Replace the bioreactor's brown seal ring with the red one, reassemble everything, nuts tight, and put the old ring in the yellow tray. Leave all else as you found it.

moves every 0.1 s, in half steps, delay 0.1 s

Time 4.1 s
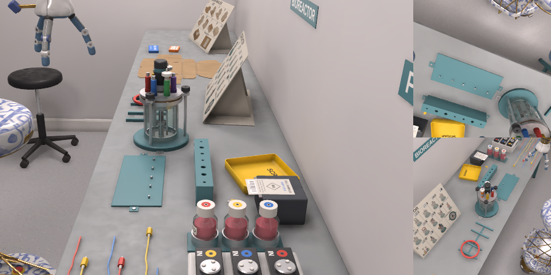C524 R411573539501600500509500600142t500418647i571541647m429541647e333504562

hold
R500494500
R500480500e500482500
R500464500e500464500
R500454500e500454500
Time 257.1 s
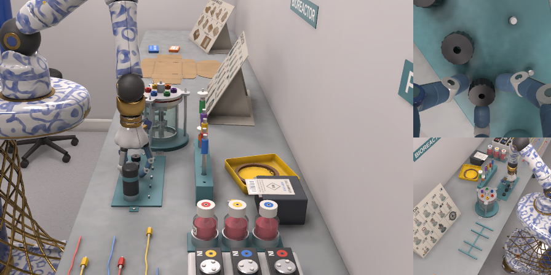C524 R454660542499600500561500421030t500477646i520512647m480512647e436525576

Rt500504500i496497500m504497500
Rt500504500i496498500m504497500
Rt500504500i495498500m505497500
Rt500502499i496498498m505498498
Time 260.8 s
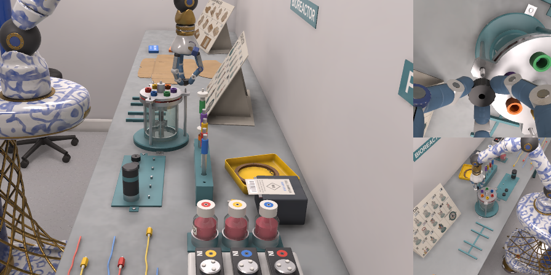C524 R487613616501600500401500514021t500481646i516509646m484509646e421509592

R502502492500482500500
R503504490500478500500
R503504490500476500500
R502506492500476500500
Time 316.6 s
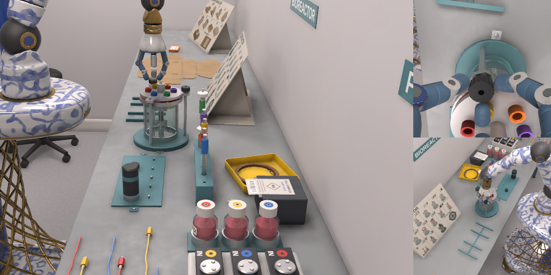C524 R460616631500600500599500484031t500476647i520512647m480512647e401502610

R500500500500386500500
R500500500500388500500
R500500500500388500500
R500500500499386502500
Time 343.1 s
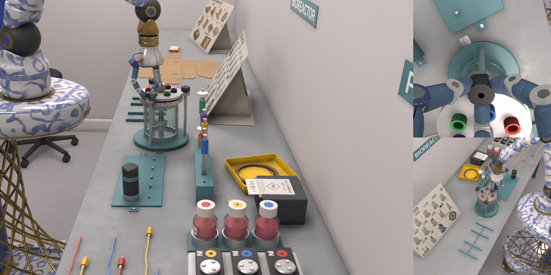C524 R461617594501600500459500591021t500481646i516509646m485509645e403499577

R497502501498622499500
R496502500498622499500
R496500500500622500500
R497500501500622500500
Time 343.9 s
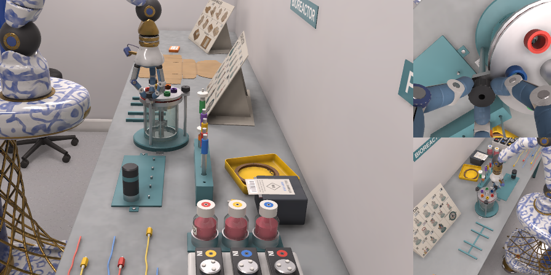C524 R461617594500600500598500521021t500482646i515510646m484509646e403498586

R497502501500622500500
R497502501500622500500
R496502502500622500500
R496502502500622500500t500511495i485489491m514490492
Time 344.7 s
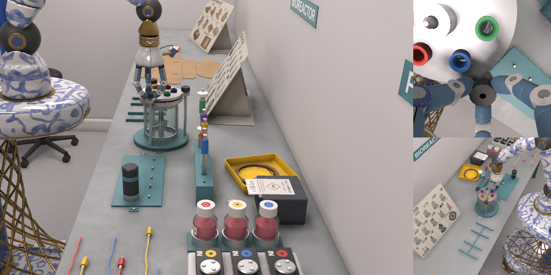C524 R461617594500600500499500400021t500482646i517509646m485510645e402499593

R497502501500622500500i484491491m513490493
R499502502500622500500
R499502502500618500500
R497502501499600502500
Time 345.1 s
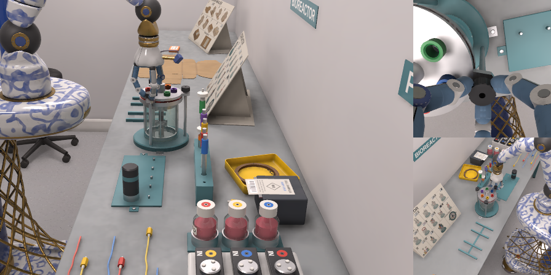C524 R461617594500600501422501437021t500481646i517509646m486509646e402499596

R497500501499576502500
R497500501500544500500
hold
Ri483492491m512491493
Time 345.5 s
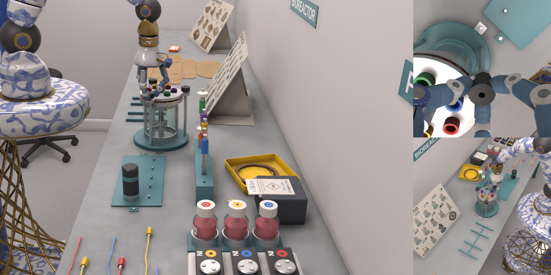C524 R461617594501600501402501479021t500481646i517508646m486509646e402499598

hold
Rt500510496i487494494m509493495
Rt500503499i496498499m503498499
Rt500499500i501500500m500501500
Rt500499500m499501500
Rt500499500i501501500m498501500
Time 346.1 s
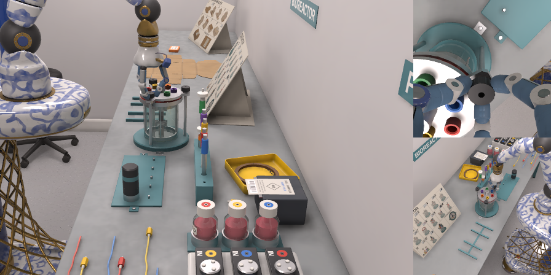C524 R461617594500600501402501479025t500478647i518509646m484510646e401499598

Rt500499500i501501500m498501500
R500500500i501501500
Rt500499499
R500500500500496500500
R500496500500478500500
R500494500500454500500i501501500m498501500
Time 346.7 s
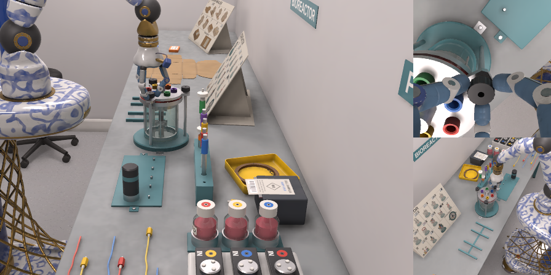C524 R461617594500600501404500473028t500477646i519510646m483510646e401499598

R500494500500420500500t500500501
R500494500500394500500i501501500m498501500
R500496500500384500500i500501500m498501500
R500498500500380500500i500501500
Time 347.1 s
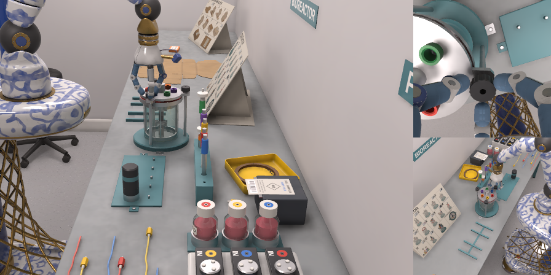C524 R461616594500600500444500417030t500477647i520511647m481511646e401498595

R501500498502380501500
R501500498502380501500
R500500500502380501500
R500498500500380500500
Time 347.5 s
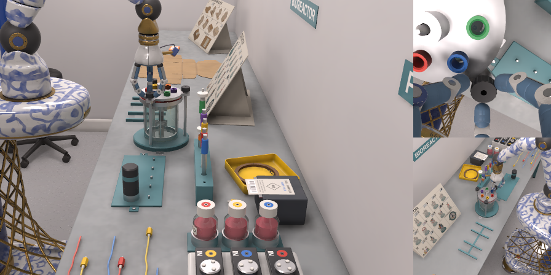C524 R461616594500600500529500404031t500477647i520512647m480512646e401498591

R500498500500380500500
R500500500500380500500
R500500500502380501500
R500500500501380503500
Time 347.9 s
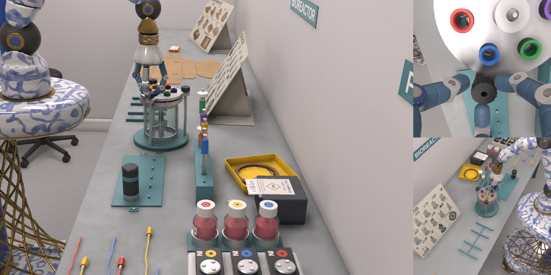C524 R461616594500600500592500461031t500477647i520512647m480512646e402498588

R500500500500378500500
R500500500500378500500
R498500499502380501500
R500500500502380501500
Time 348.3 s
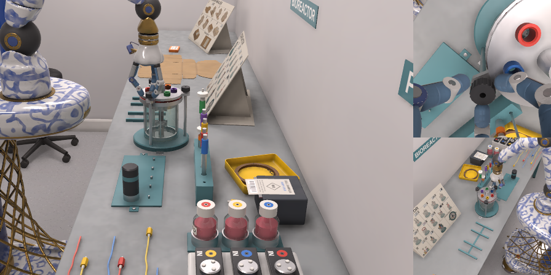C524 R461616594500600500588500548031t500477647i520512647m480512646e402498585

R500500500500380500500
R500500500500380500500
R500500500500380500500
R501500498500380500500
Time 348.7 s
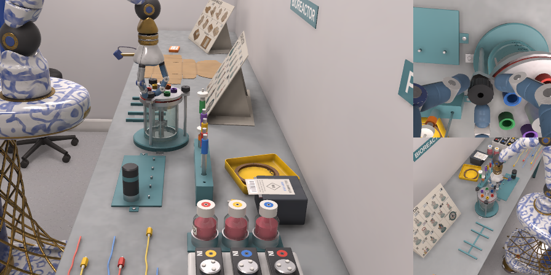C524 R461616594501600500519500598031t500477647i520512647m479512646e402498581

R500500500500380500500
R500498500501380503500
R500498500499380502500e503506472
R500500500500380500500
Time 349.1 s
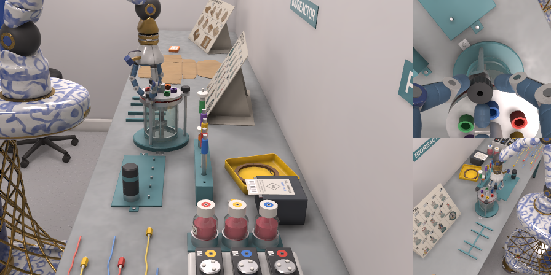C524 R461616594500600500436500577031t500477647i520512647m479512646e403499577

R498500499502380501500
R500500500502382501500
R500500500502400501500
R500500500500426500500
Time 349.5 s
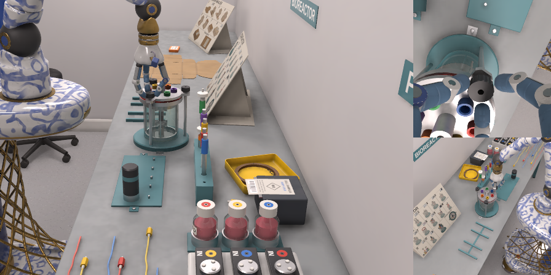C524 R461616594500600500400500505031t500477647i520512647m479512646e403500571

R500500500501460498500
R500500500501486498500
hold
hold
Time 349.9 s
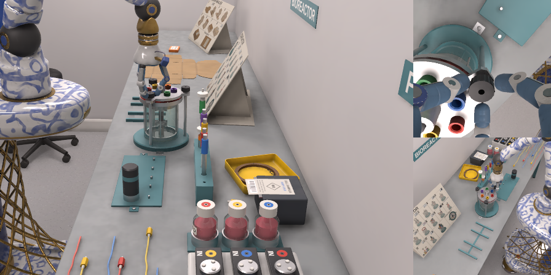C524 R461616594501600500401501486031t500477647i520512647m479512646e403501570

R500502500t500503500i498499500m501499501
R501504498t500505500i496498500m503498501
R501504498t500505500m504498500
R501504498t500500499i496497500m505497500
R501502498i500499500m505497500
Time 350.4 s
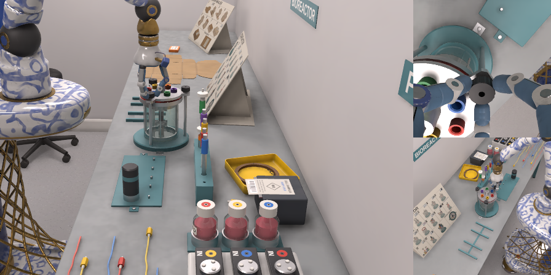C524 R461617594501600500401501486025t500480647i518510647m482510647e404501569

R503500499500504500500t500502500i499499500m501500500
R503500499500528500500t500507498i493496496m506496496
R500500500500556500500t500512496i487492493m513493492
R500500500500586500500t500512495i485492492m515490492
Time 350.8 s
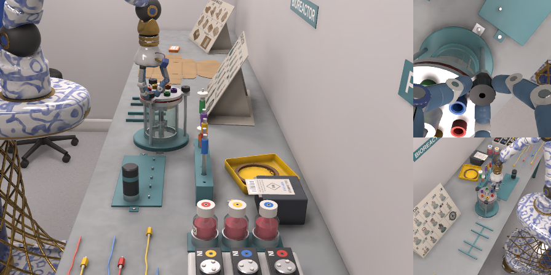C524 R462617593501600501400501500022t500481646i517510646m484510647e404501571

R500500500500610500500t500510496i488493494m512492494
R500500500500620500500t500511495i486493493m513491493
R500500500499620502500t500512494i484492492m515490492
R500498500497620501500t500513494i484491491m515490491
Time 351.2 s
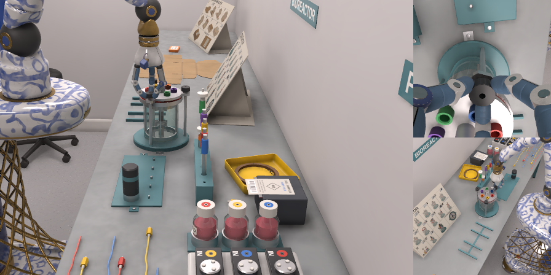C524 R462617593501600501430500572021t500482646i516509646m484510646e404500576

R500498500498622499500
R500500500498622499500
R500500500500622500500
R500498500500620500500
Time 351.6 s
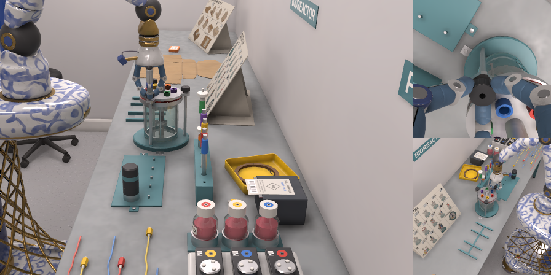C524 R462617593500600499512501599021t500482646i516509646m485510646e403499581

R500498500500622500500
R500500500498622499500
R500500500498622499500i483492492
R500498500500620500500
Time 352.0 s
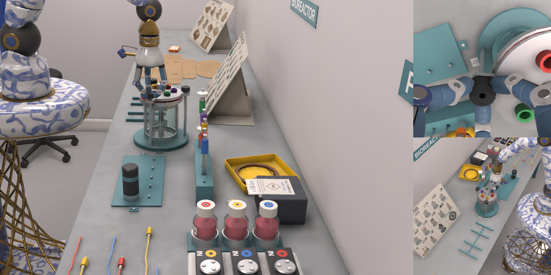C524 R461617594500600499585500553021t500482646i516509646m485510646e403499585

R500498500500620500500
R500500500498622499500
R500500500498622499500
R500500500498620499500
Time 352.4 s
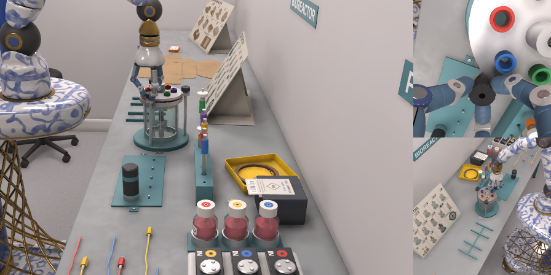C524 R461617594499600500594500467021t500482646i516509646m484510646e403499588

R500500500500622500500
R500500500500622500500
R500500500498620499500
R500500500498620499500
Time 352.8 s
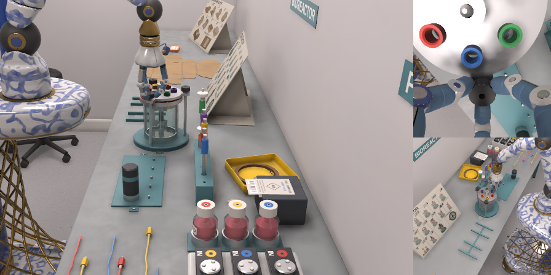C524 R462617594499600500534501406021t500482646i516510646m484510646e403499592

R500500500498622499500
R500500500498622499500
R500500500498620499500
R500500500500622500500
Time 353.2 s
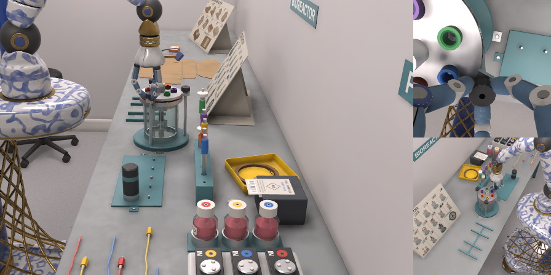C524 R462617594500600500448500415021t500482646i516510646m484510646e402499596

R500500500500618500500
R500498500498598499500
R500498500498574499500
R500500500500542500500
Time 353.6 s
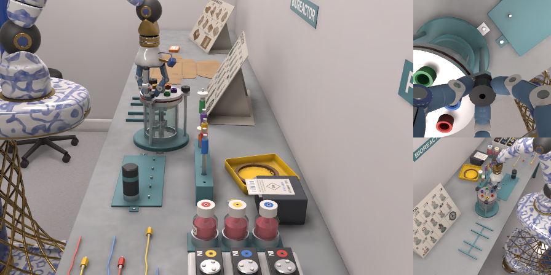C524 R462617594500600500403500476021t500482646i516510646m484510646e402499599

hold
R500498500500502500500m515491492
hold
hold
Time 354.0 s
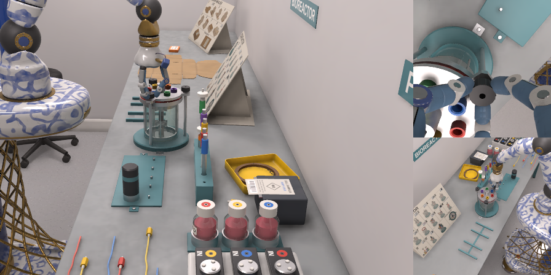C524 R462617594500600500401501488024t500481646i517510647m483511647e402499599

Rt500510495i487493493m511493494
Rt500503498i496498498m504498498
Rt500499500i501500500m499500500
Rt500499500i501501500m499501500
Rt500498500i501501500m499501500
Rt500498500i502501500m498501500
Rt500497500
Rt500498500
Ri502501500m499500500
Rt500499500m499500500
R500498500500496500500i501500500
R500496500500478500500
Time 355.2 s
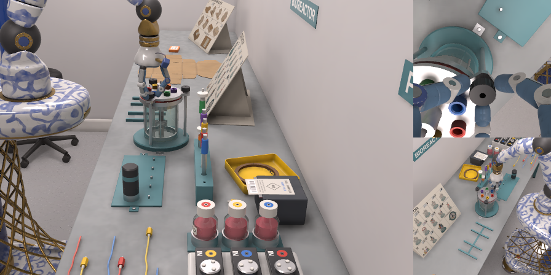C524 R462617594500600500401501488031t500477646i520512647m480512647e402499599

R500494500500454500500
R500494500500424500500
R500494500502400501500
R498496499502390501500
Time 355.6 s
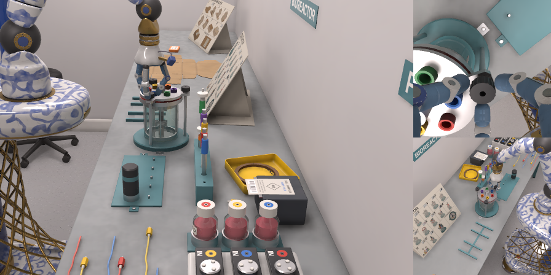C524 R462616594500600500415500448031t500477646i520512647m480512647e401499597

R500498500500388500500
R500500500500388500500
R500500500500386500500
R500500500502386501500
